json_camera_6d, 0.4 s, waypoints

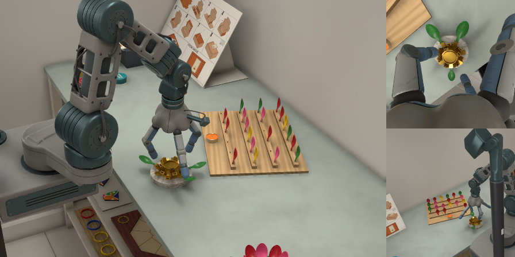R -61 62 1774, -4 80 60, -95 16 -28, 80, tips 0 -50 157, 124 0 138, 0 49 157, -124 0 138. Base. Camera 1085, 1 -85 -53
{"arm": {"position": [-0.061, 0.062, 1.774], "rotation": [0.323, 0.575, -0.752, -0.946, 0.162, -0.282], "gripper": 0.080, "thumb": [0.000, -0.050, 0.157], "index": [0.124, 0.000, 0.138], "middle": [0.000, 0.049, 0.157], "ring": [-0.124, 0.000, 0.138]}, "base": [0.000, 0.000, 0.000]}

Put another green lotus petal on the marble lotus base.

{"arm": {"position": [-0.061, 0.053, 1.769], "rotation": [0.323, 0.574, -0.752, -0.945, 0.159, -0.285], "gripper": 0.080, "thumb": [0.000, -0.050, 0.158], "index": [0.124, 0.000, 0.138], "middle": [0.000, 0.050, 0.157], "ring": [-0.124, 0.000, 0.138]}, "base": [0.000, 0.000, 0.000]}
